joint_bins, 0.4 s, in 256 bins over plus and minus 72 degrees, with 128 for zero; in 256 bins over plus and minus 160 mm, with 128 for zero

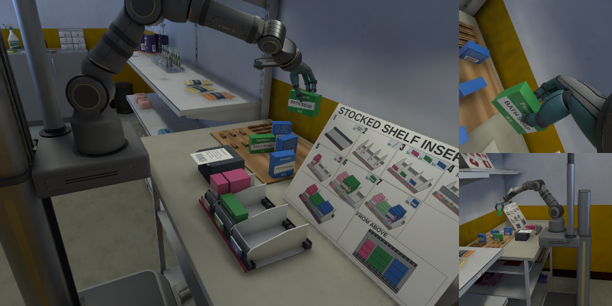R joints 17 30 -9 78 46 34 -77, 630 -171 259, 25 -19 -95, 93 33 17, 29, tips 12 17 105, 17 59 105, 3 59 106. Torso joints 578. Base. Camera 45 -867 495, 39 81 -44, 90 -43 3

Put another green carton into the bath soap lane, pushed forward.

139 112 123 154 127 126 119 45 128 128 128 128 128 128 128 128 128 128 128 128 128
